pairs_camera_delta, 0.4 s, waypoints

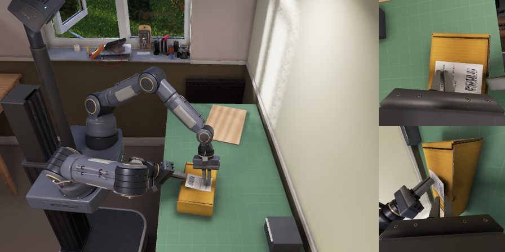R -29 225 1287, 85 26 46, -51 62 59, 8. L 78 248 1282, 5 95 29, -98 -1 19, 7. Base. Camera 1078, 2 -78 -62

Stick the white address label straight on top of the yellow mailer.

R: position x=-41 y=+1 z=-48 rotation rx=-0.4 ry=-0.1 rz=+0.0 grip=+40 | L: position x=-32 y=-7 z=+1 rotation rx=+0.1 ry=+0.0 rz=+0.0 grip=+1 | base forward=+0 left=+0 turn_left=+0.0
